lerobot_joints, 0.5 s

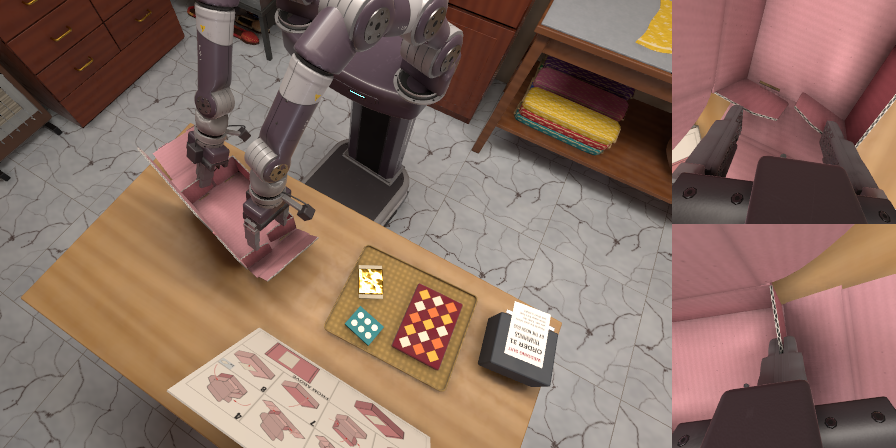R joints -13 24 44 85 -85 9 103, 536 -116 854, 47 -5 -88, -12 -99 -1, 2. L joints -9 37 16 87 -5 27 -76, 549 117 891, 24 1 -97, -97 -1 -24, 79. Torso joints 675. Base. Camera 725 433 1656, -34 -24 -91, -61 79 1
{"right_j1.pos": -12.7, "right_j2.pos": 23.8, "right_j3.pos": 43.5, "right_j4.pos": 84.8, "right_j5.pos": -85.2, "right_j6.pos": 8.7, "right_j7.pos": 102.9, "right_grip.pos": 2, "left_j1.pos": -9.4, "left_j2.pos": 36.8, "left_j3.pos": 16.4, "left_j4.pos": 86.7, "left_j5.pos": -5.5, "left_j6.pos": 26.8, "left_j7.pos": -75.6, "left_grip.pos": 84, "t1.pos": 675.2, "forward.pos": 0.0, "left.pos": 0.0, "turn_left.pos": 0.0}

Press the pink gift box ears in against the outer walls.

{"right_j1.pos": -12.3, "right_j2.pos": 26.7, "right_j3.pos": 40.2, "right_j4.pos": 86.3, "right_j5.pos": -83.8, "right_j6.pos": 7.6, "right_j7.pos": 101.1, "right_grip.pos": 1, "left_j1.pos": -8.3, "left_j2.pos": 47.7, "left_j3.pos": 11.1, "left_j4.pos": 74.9, "left_j5.pos": -0.4, "left_j6.pos": 44.6, "left_j7.pos": -81.5, "left_grip.pos": 85, "t1.pos": 674.3, "forward.pos": 0.2, "left.pos": -0.1, "turn_left.pos": 0.0}
